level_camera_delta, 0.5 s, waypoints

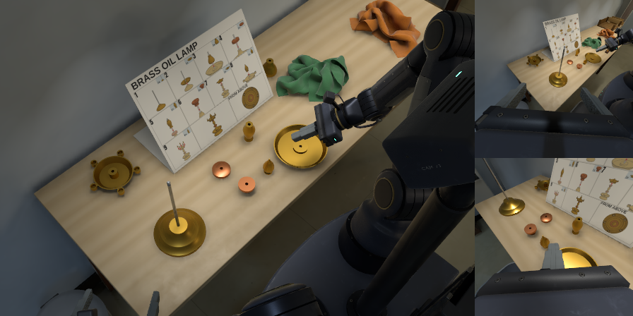R 165 1080 782, -81 59 -3, -4 0 100, 0. L -205 862 267, 3 54 84, 100 0 -3, 110. Base. Camera 1199, 0 84 55, 100 0 0

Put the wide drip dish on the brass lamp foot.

R538534528500517499545 L500500500500500500500 B500500500
